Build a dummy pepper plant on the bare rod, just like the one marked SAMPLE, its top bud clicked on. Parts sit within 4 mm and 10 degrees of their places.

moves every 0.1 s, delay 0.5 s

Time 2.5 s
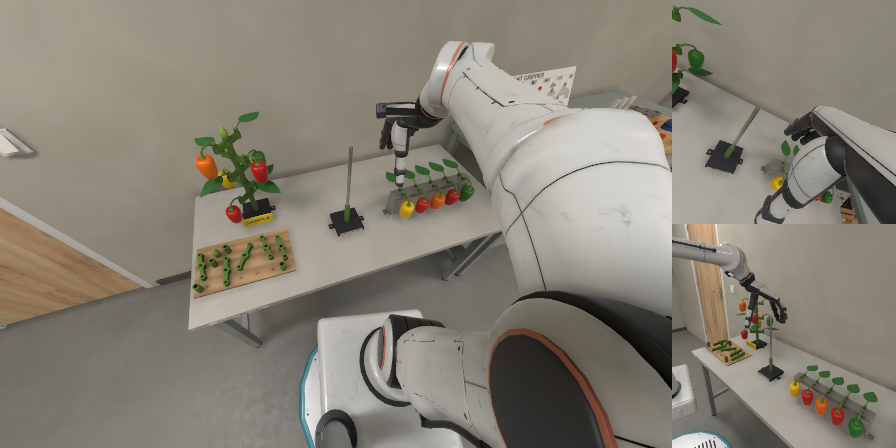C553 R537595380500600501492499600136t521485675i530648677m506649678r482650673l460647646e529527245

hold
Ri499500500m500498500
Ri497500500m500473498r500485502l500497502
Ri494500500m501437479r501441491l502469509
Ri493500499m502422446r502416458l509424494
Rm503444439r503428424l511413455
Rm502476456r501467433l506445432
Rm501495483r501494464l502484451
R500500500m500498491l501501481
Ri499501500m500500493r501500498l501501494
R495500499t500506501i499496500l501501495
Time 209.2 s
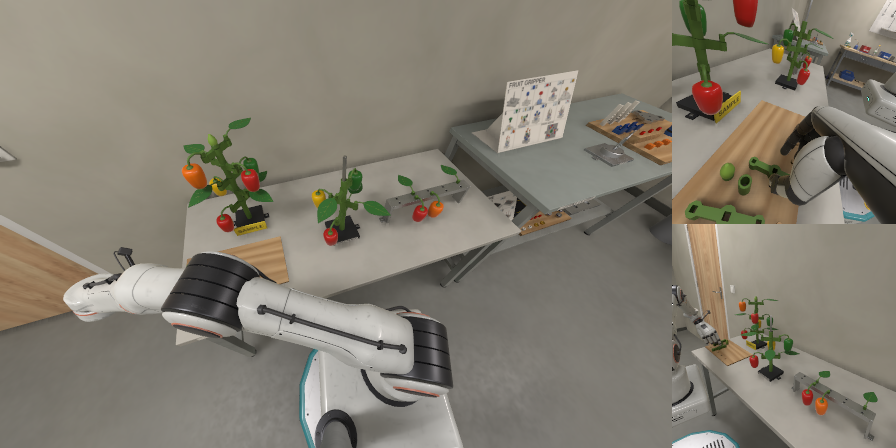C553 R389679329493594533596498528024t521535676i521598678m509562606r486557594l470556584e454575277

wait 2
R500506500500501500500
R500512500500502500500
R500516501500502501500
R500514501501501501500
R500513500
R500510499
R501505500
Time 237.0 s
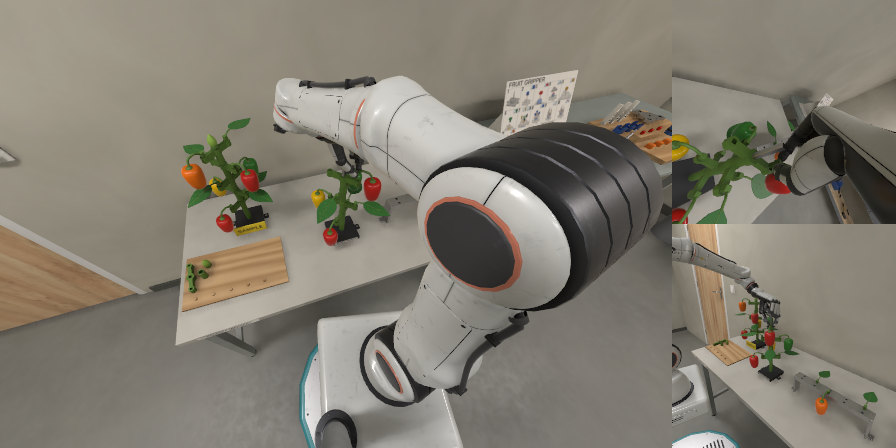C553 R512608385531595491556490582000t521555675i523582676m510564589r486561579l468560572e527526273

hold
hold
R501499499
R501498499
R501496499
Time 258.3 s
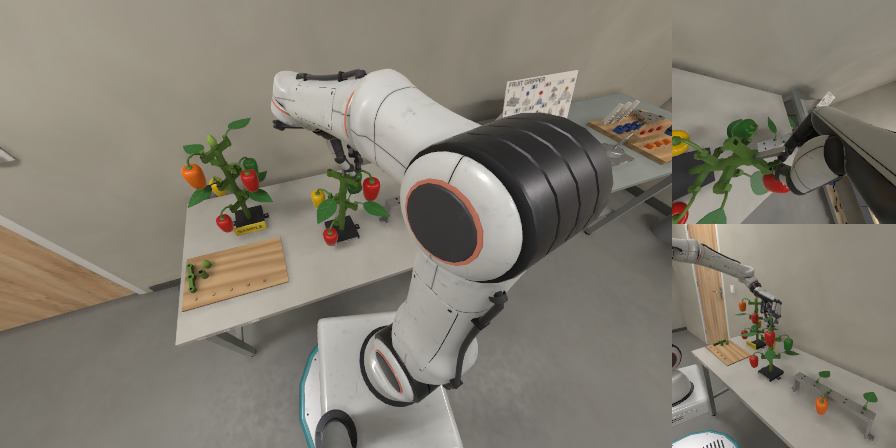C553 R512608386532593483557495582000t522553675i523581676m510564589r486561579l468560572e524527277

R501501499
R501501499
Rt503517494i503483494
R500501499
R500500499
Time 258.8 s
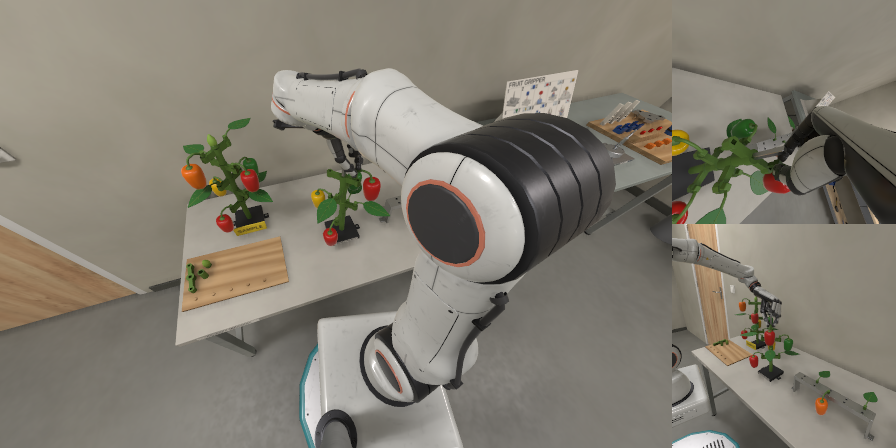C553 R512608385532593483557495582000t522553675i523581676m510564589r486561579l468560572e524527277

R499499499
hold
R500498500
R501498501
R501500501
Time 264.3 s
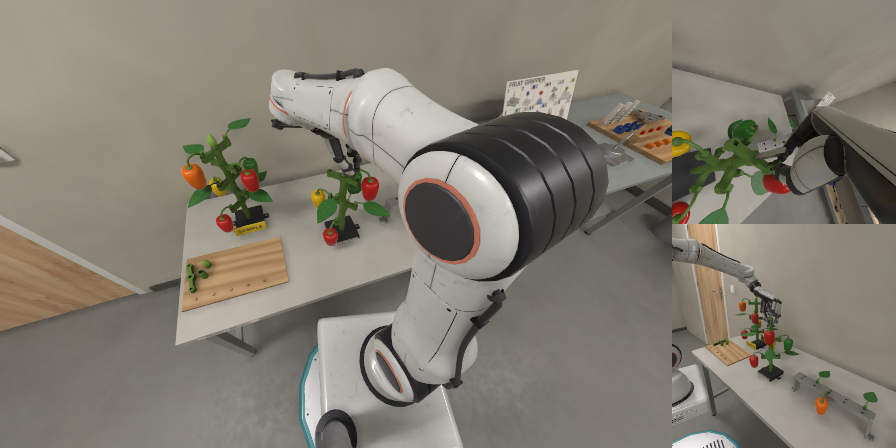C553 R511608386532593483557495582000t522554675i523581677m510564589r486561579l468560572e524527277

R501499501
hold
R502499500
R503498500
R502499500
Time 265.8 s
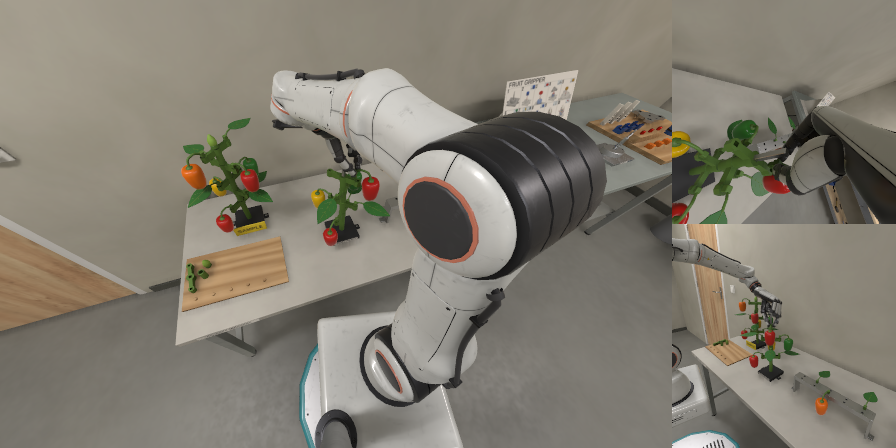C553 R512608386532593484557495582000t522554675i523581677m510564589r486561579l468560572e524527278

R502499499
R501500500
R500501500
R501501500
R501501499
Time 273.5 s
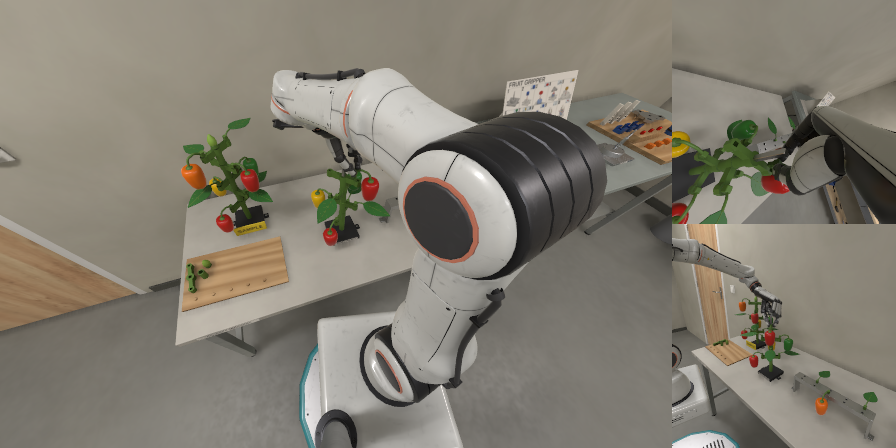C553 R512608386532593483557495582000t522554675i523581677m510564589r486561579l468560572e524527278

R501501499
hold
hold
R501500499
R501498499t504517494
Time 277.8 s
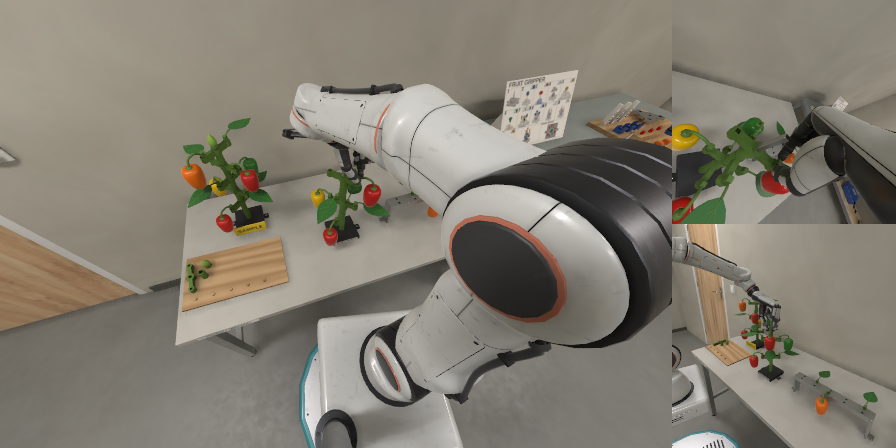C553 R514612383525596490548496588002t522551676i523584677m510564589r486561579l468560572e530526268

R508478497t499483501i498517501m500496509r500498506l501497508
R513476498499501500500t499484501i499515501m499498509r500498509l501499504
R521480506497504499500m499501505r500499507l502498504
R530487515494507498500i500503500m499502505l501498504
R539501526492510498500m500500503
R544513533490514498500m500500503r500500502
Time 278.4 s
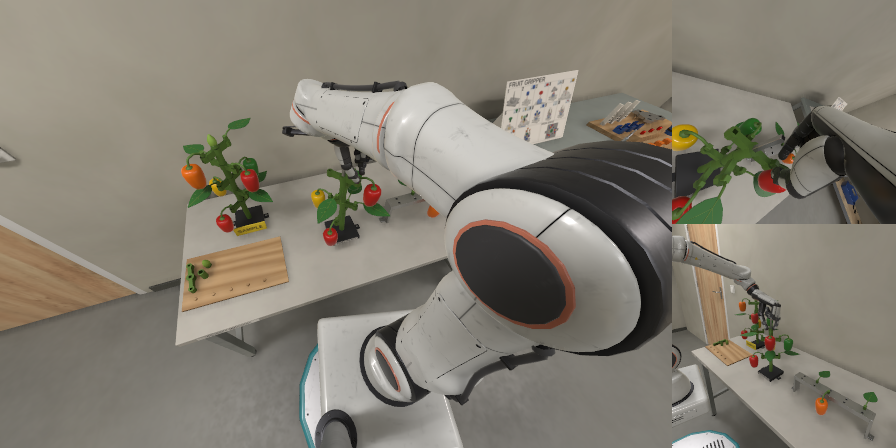C553 R515608383525596491548496588013t522543676i522591678m510564594r486559585l469557576e531526265

R545526535490516498500m500500502l500501502
R542534532492516499500m500500502
R540540528494516498500
R537542525496515497500
R536545523497514497500
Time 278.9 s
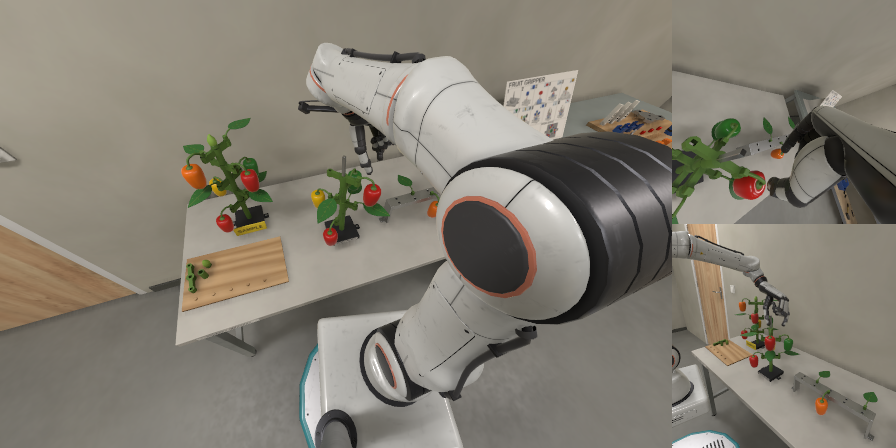C553 R531602390525595478558503581032t521530677i522603678m509562603r486558593l470555583e528527279

R536545520499514496500
R536546518500514495500
R535545516502512494500t500504500i500497500
R534542514504510493500t500506500i500495500
R531537513505509492500i500495500
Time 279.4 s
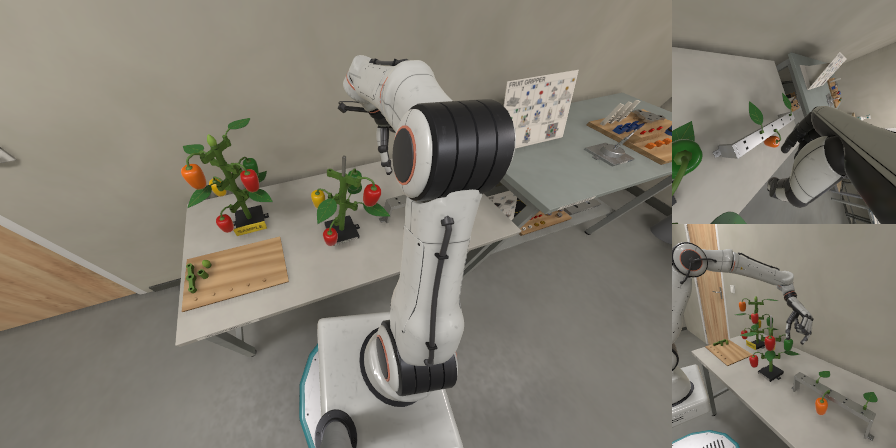C553 R552622404516590459580513559032t521530677i522603678m509562605r486558594l470555584e528539310

R525530511505506493500t500505500i500495500
R520524509505504494500t500502499
R513516506504502495500t501509498i501490498m500500498r500500497l501500498
R506511504503500497500t500502499i500497499m500500501r500500499l501500500
R502506502t500508499i500491498m500500498r500500497l500500498
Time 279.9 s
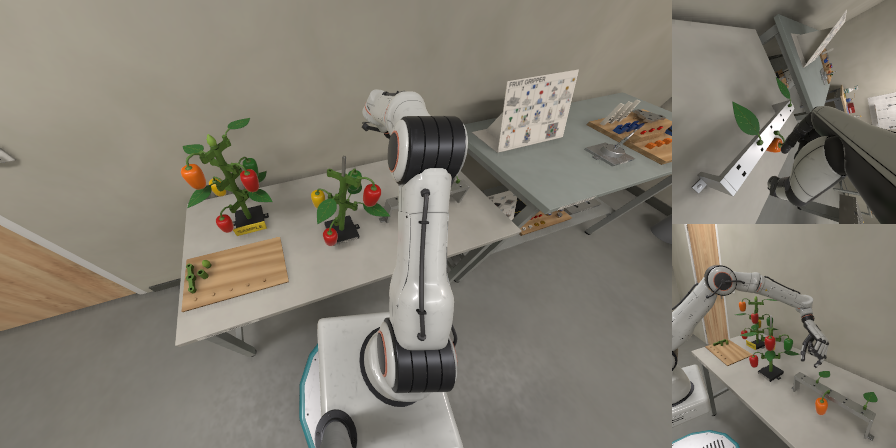C553 R571646413514589456592505538026t521534677i522600678m509562605r486558594l470555584e532554328

Rt499496501i499503501m500500501r500500501l500500502
Rt500502500i500497500m500500499r499500500l500501500
Rt500495501i499505501m500500502r500500502l500500502
hold
hold
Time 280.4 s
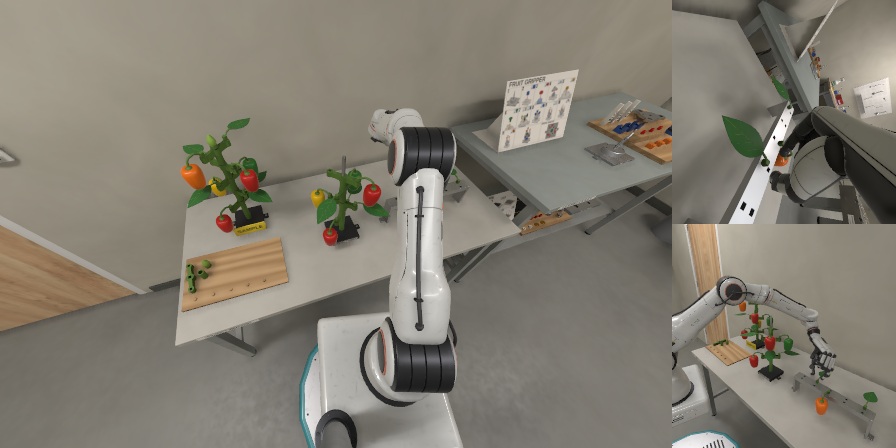C553 R579656418518590460594496533015t522541675i522593677m509562605r486557593l470555583e534559332

hold
hold
hold
hold
R500506499501501499500t500505500i500496500
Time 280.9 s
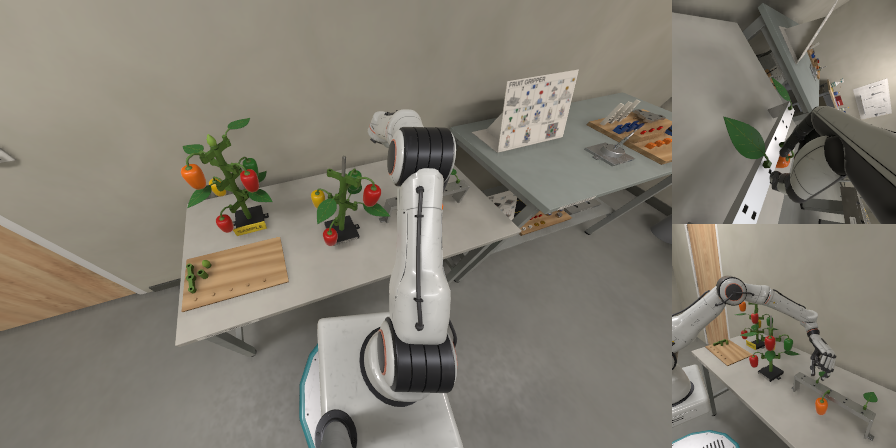C553 R579656418519590460594495533019t521538676i522595678m509562606r486557594l469555585e534559332

R500512499502502499500
R500515499t500505500i500496500
R501512499t500504500i500496500
R500507499t500501500i500498500
R500501499t500508498i501492498m500500497r500500497l501500498
Rt500501500i500499500m499500500r499500500l501500500
Rt500506498i500493498m500500497r500500498l501500498
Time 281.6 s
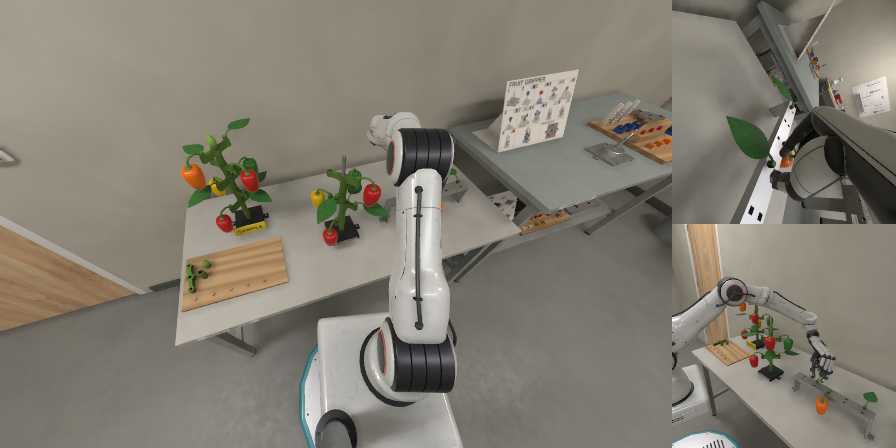C553 R579661418519590461595494531013t522543676i522592678m509562606r486557594l469555585e534561333

Rt501510497i501489497m500500495r500500496l501500496
Rt500501501i500498501m500500501r500500501l500500501
Rt500494502i499506502
Rt500501500i500499500m500500502r500500502l500500502
Rt501515495i502485495m500500496r500500496l501501497
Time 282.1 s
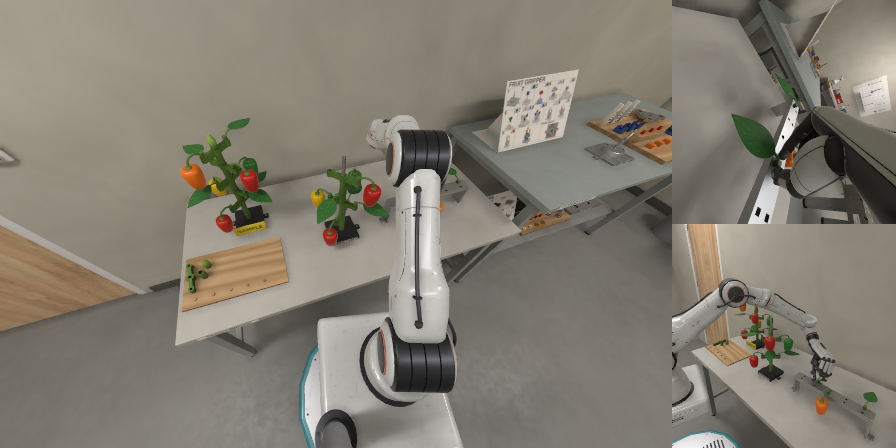C553 R579663418519590461595494531005t522548676i522586677m509562604r486557593l470555584e534561334

Rt502522493i504478493
Rt500498501i500503501m500500503r500500502l500500501
Rt500505499i500496499m500500502r500500501l500500501
Rt501513496i501488495m500501497r500501497l500501498
R500499499t502518494i503482493m500500495r500500496l501501496
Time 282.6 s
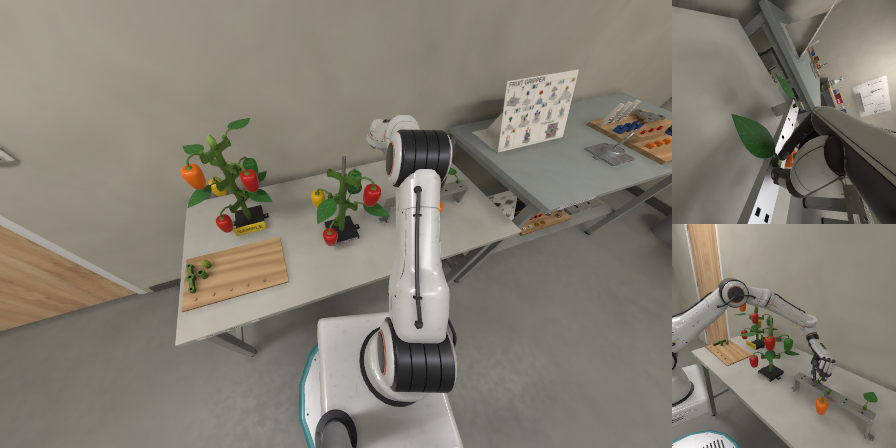C553 R579663418519590461595494531000t522552675i523581677m509562602r486557591l470556582e534561334

R500494499m500500495r500500496
R500488499t502518494i503483494m500500496r500501496l501501497
R500483500m500500496r500501496l501501497
R500482500m500500496r500501496l500501497
R500485499m500500496r499501496l500501497
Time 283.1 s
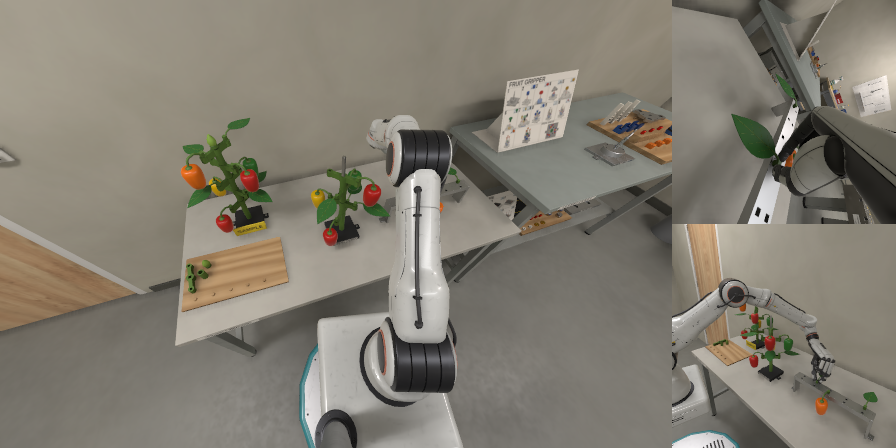C553 R579663418519590461595494531000t522553675i523580677m509562600r486558588l470557580e534561334

R500488499
R500493499m500500496r499501497l500501497
hold
Rm500501497r500502498
hold
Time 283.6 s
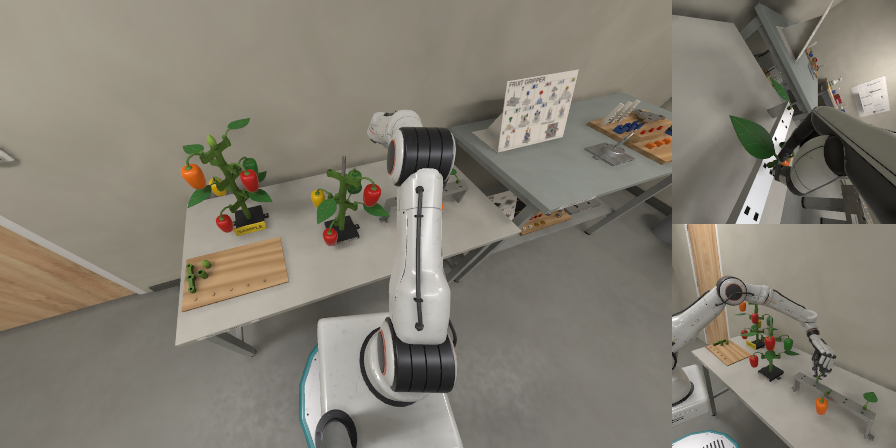C553 R579655418519590462595494532000t522553675i523580677m509562594r486558583l470558575e534559332

R500498499
R498492499
R494485500499498501500
R484477500497495501500
R475472500496493502500
R463467500495490503500
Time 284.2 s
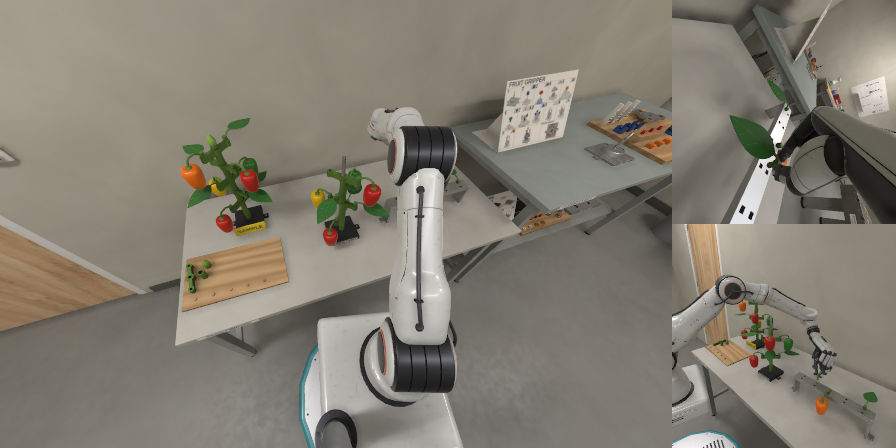C553 R579654418519590461595494532000t522553675i523580677m509564589r486560580l469559573e534558331

R456466498494488503500
R452466497495488502500
R450467495496488502500
R449468492497489502500
R449469489499489502500
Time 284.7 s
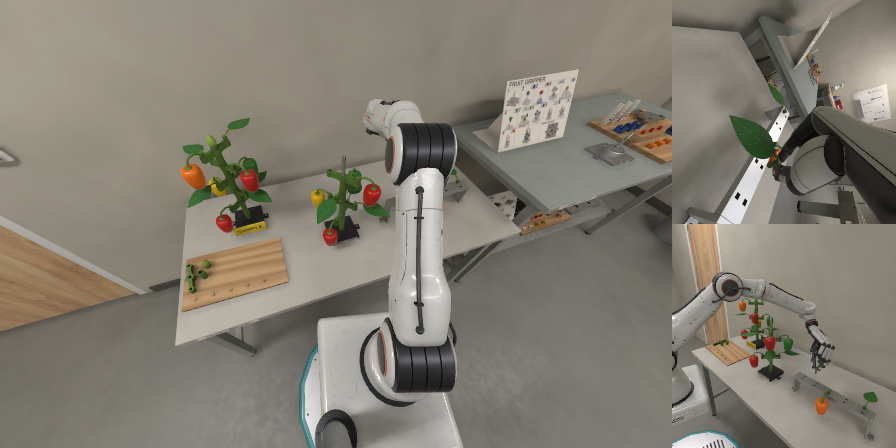C553 R571643418520589459592498540000t522553675i523580677m509564589r486561580l469559573e530554327

R449469487500489501500
R449470484501490501500
R449471482503490501500
R450472480504490502500
R451474478505490502500
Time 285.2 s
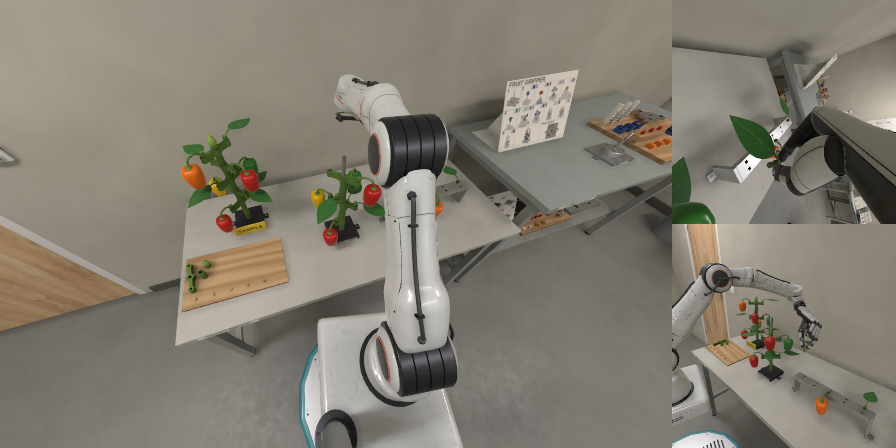C553 R544626416527587458581503559000t522553675i523580677m509564589r486561580l469559573e520546318

R452476477506490503500
R454479476506489503500
R460484477505490504500
R467491478504491504500
R475496481504492504500
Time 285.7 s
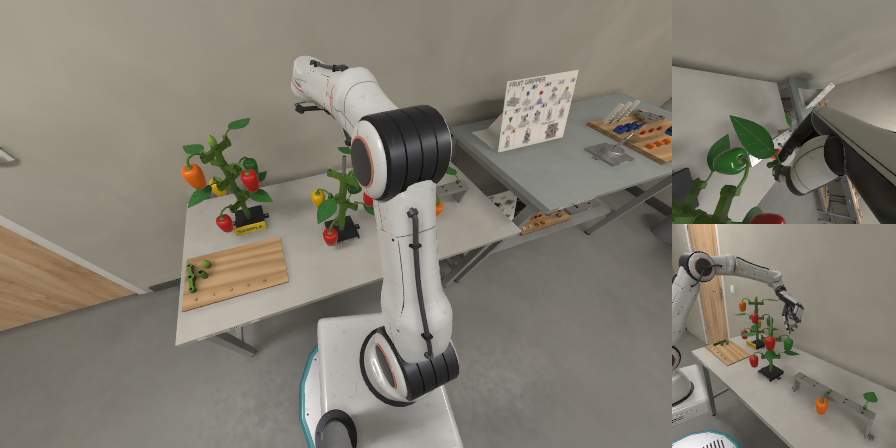C553 R517610408534589470567500575000t522553675i523580677m509564589r486561580l469559573e515537303

R487502486502494503500
R496505491501496502500
R500504496
hold
hold
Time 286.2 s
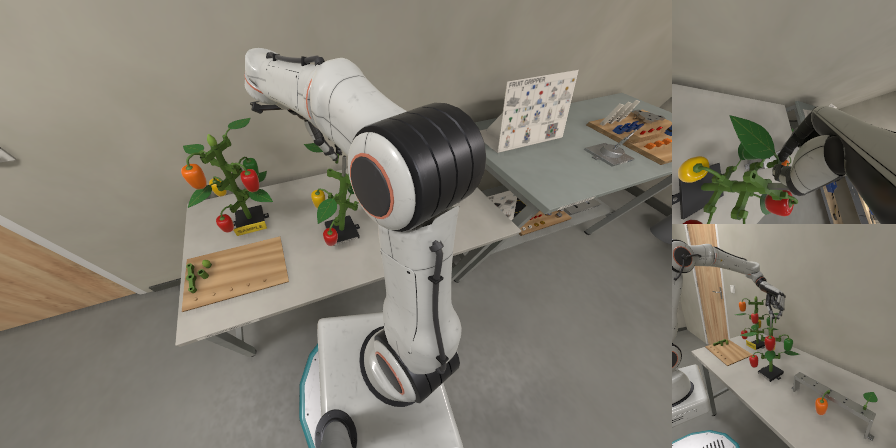C553 R495602398534593486551494586000t522553675i523580677m509564589r486561580l469559573e515531288

hold
hold
R501499499500500501500
hold
R502499499
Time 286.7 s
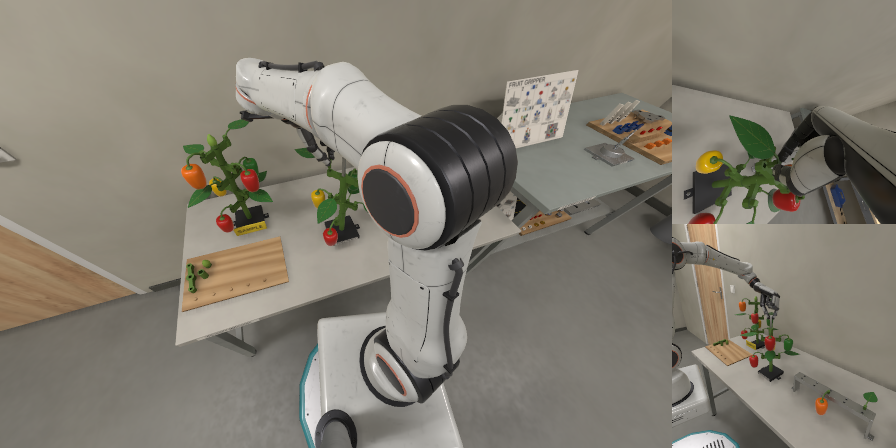C553 R492604395533594489547494588000t522553675i523580677m509564589r486561580l469559573e517530286

hold
hold
Rt503518494
hold
hold
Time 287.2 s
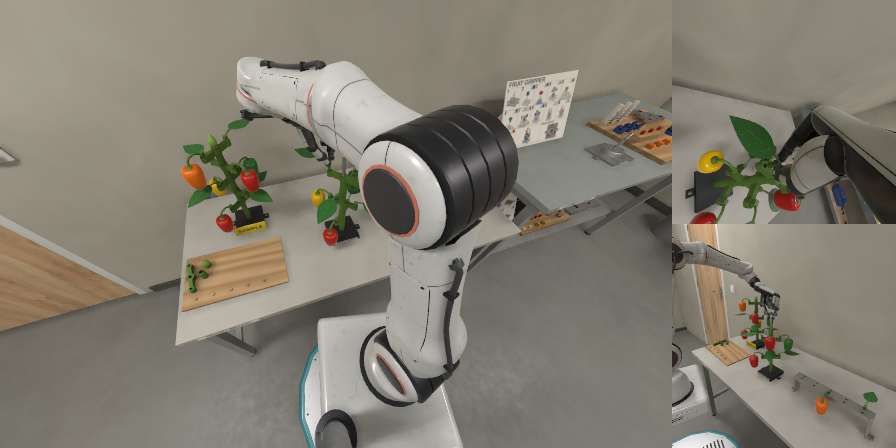C553 R492604395532594489547495588000t522553675i523580677m509564589r486561580l469559573e517530285

hold
hold
R502499499
hold
hold
hold
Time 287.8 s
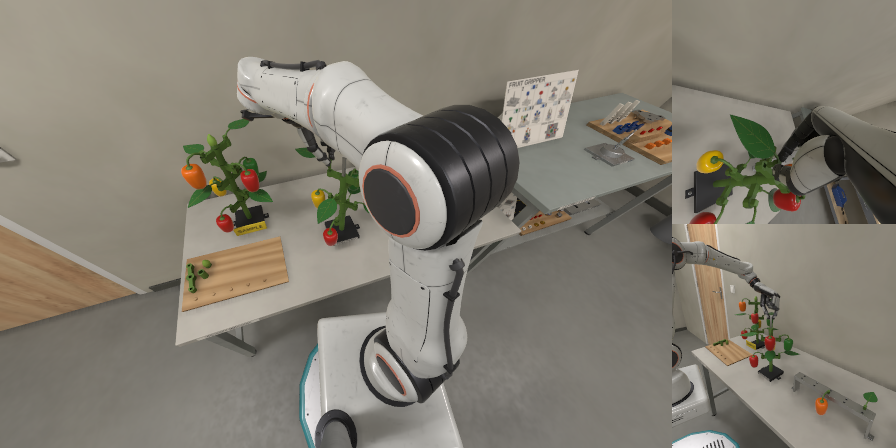C553 R492604395532594489547494588000t522553675i523581677m509564589r486561580l469559573e517530285

R502500499500500501500
R504501499500499503500
R504503498500499504500
R503503498501499503500
R502504499
R502504499
R501504500
R501503500
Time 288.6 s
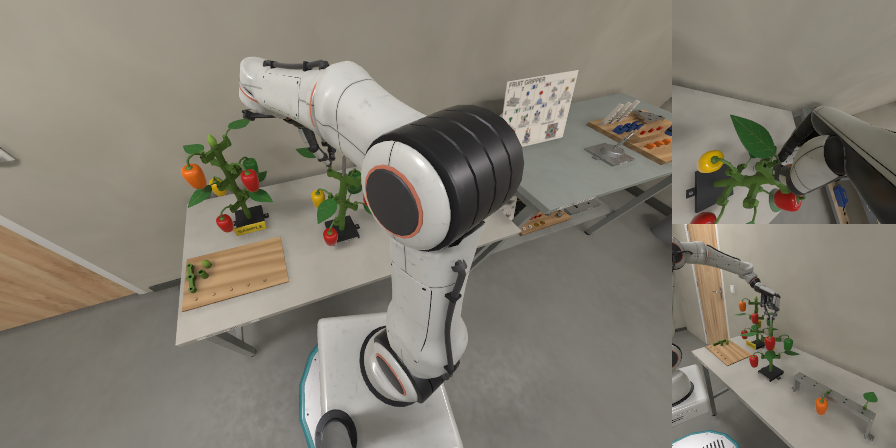C553 R493605395530595489547496588000t522553675i523581677m509564589r486561580l469559573e518529284

R501504499
R501504499
R501504499
R501504499
R501504499
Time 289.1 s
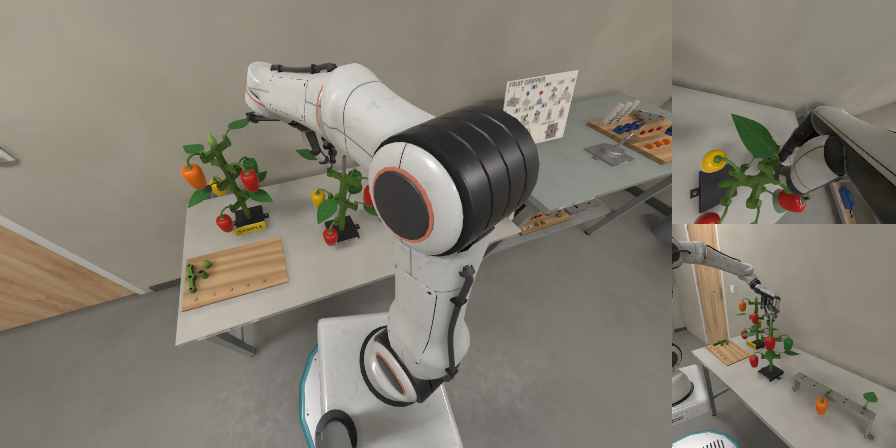C553 R493607395528595490546496589000t522553675i523581677m509564589r486561580l469559573e519529284

R501505499
R501504499
hold
hold
hold
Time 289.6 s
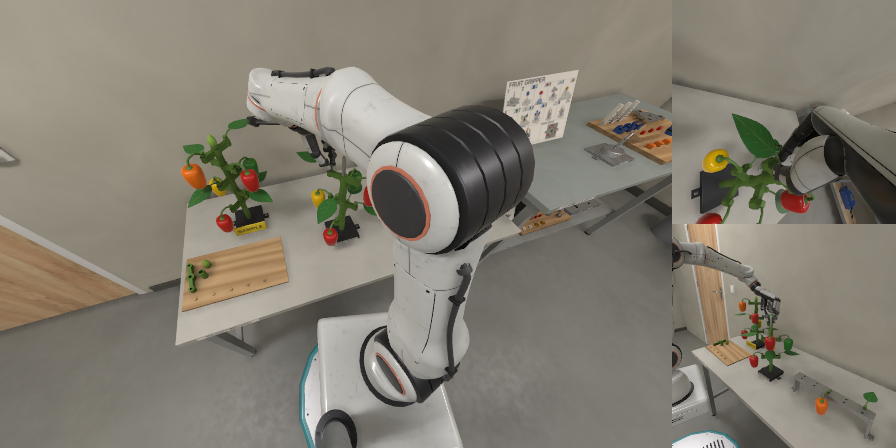C553 R493610395528595490546496589000t522553675i523581677m509564589r486561580l469559573e518529284

Rt501509497i501491497
R501498499t499500500i500499500
Rt500499500i500501500
Rt500499500i500502500
Rt501498500i500502500
Ri500502500
Rt500498500
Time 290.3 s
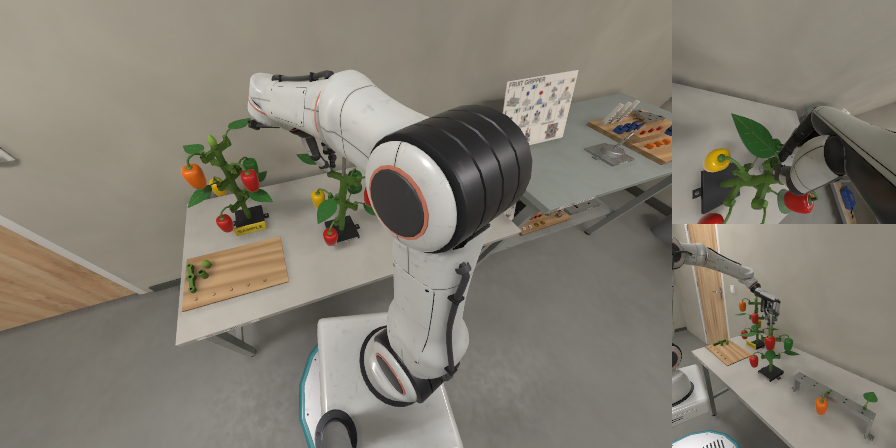C553 R493611395528595490546496589000t522553675i523581677m509564589r486561580l469559573e518529284

R501496500t499495500i499504500m500499502r500499502l500499502
R499489500t499488500i499511500m500500503r500496504l500499504
R497483501t499483501i498517501m500499510r500498508l500498504
R494481502t500485501m500499506r500499506l501498508
R490482499i499508501m499499510r500500504l501498506
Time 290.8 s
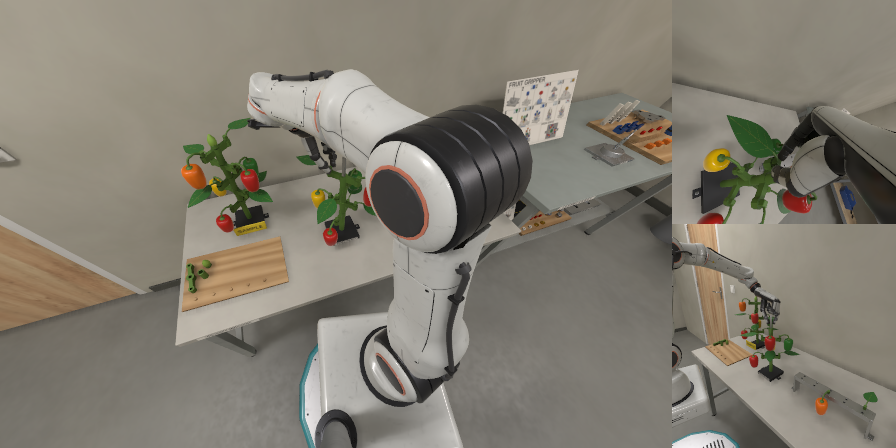C553 R493611395528595490546496589003t523550676i523584677m509564589r486561580l469559573e518529284

R484485490500500501500t500496500i500503500m499500508r500500503l500500504
R477491479501500502500r500500503l500500503
R468499469502500503500r500500503l501500502
R461509463503500503500r500500503
R457517461502501503500r500500503l501499501
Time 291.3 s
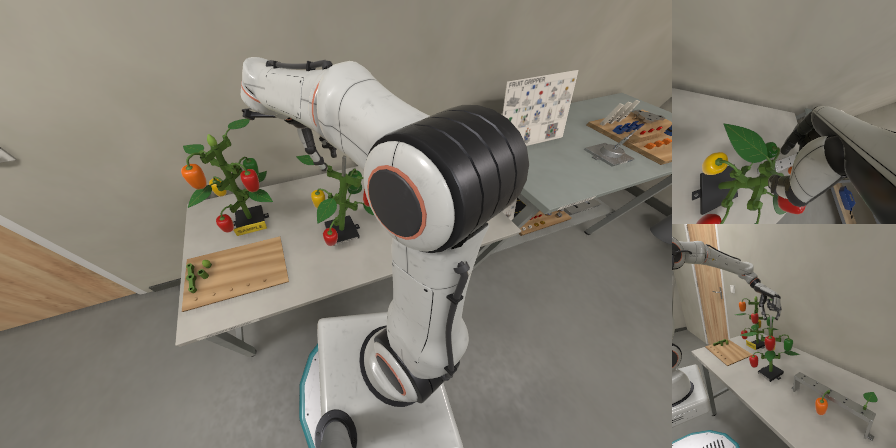C553 R490604395528595490546496589029t522531677i521601678m509562598r486558588l469556581e517530285

R457523462502501503500
R458529465502501503500
R458532467503501503500
R457535469503501503500
R457536470504501504500
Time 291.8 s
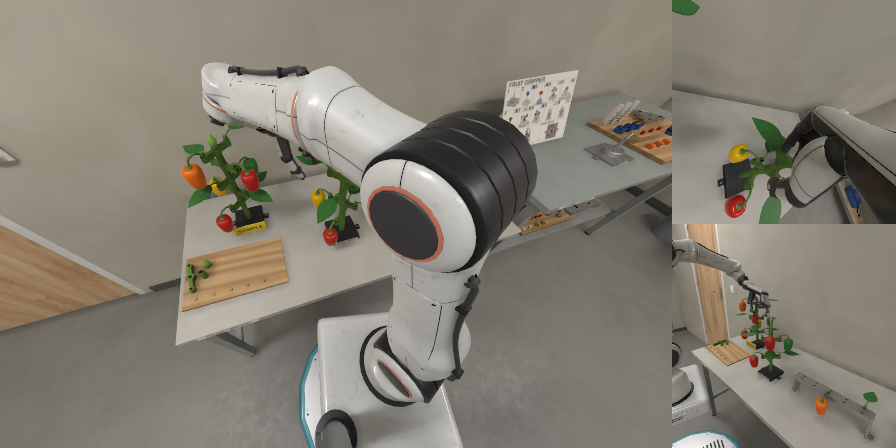C553 R468607378523597495547494588031t522530676i522603678m509562605r486557593l470556584e516529279

R457537472504501505500
R457538474504501506500
R456539476505501507500
R456539477505501508500
R456537477505501509500
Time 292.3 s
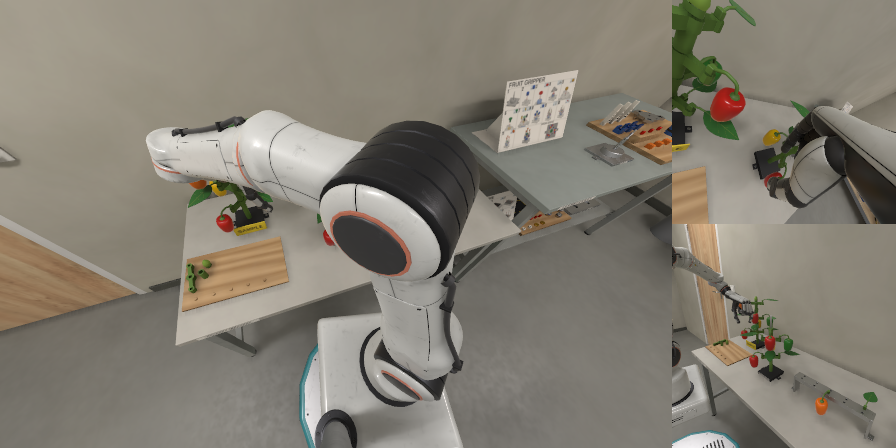C553 R447623363519598501549489587031t522530676i522603678m509562605r486558593l470555584e506531279

R456537477505501510500
R456537478505500511500
R456537479504500512500
R454537478503501513500
R455535478503501513500t500505500i500495500
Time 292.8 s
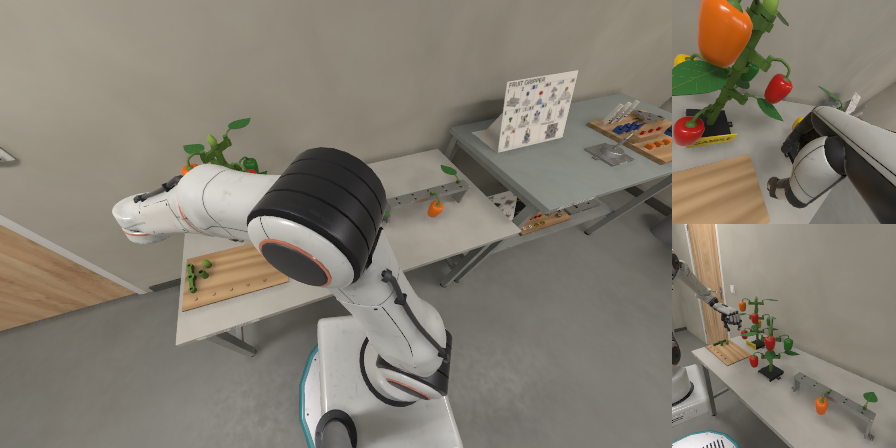C553 R422643351509599511552486584031t521530676i522603678m509562605r486558593l470555584e490538279

R458532479502500513500
R464529482501500513500i500495500
R471524486501500511500t500504500i500495500
R479520490500500508500t499500500i500498500
R487515494500500506500t500507499i500491498m500500498r500500498l500500499
